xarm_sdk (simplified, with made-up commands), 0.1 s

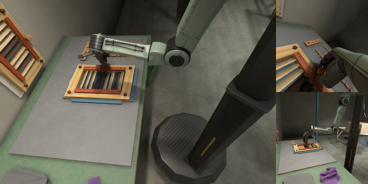R 578 196 75, 3 -1 -100, 86 -51 3, 21, tips 18 35 148, 31 75 149, 8 75 150, -13 51 67. Base. Camera -122 488 746, 48 -34 -81, -68 -72 -10
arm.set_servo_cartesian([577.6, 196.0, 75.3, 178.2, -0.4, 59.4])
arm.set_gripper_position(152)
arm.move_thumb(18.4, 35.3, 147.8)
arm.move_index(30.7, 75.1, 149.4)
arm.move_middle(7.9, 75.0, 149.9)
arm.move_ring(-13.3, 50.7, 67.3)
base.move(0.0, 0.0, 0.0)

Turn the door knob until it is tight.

arm.set_servo_cartesian([577.9, 196.7, 75.2, 178.3, 0.2, 39.4])
arm.set_gripper_position(42)
arm.move_thumb(20.2, 49.3, 143.9)
arm.move_index(29.7, 69.6, 147.7)
arm.move_middle(7.5, 66.7, 146.8)
arm.move_ring(-13.3, 50.7, 67.2)
